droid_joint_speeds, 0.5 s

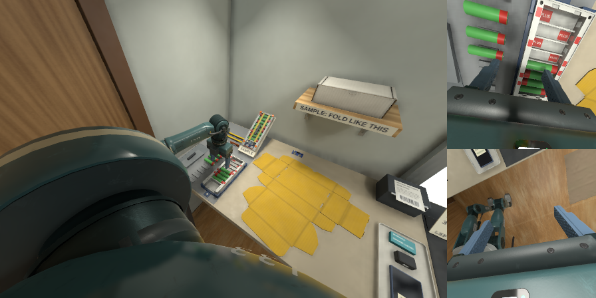R joints 30 107 -6 123 -64 102 -150, 284 -395 366, 0 0 -100, 0 -100 0, 110. L joints 14 54 -12 95 -124 97 20, 413 436 62, 0 0 -100, 15 -99 0, 76. Torso joints 444. Base. Head 47 41. Camera 87 61 578, 51 55 -66, 73 -68 0

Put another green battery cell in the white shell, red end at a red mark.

[0.00, 0.00, 0.00, 0.00, 0.00, 0.00, 0.00, 0.00, -0.10, 0.11, 0.13, -0.30, 0.07, -0.16, -0.34, 0.31, -0.001, 0.000, 0.000, 0.000, 0.00, 0.00]
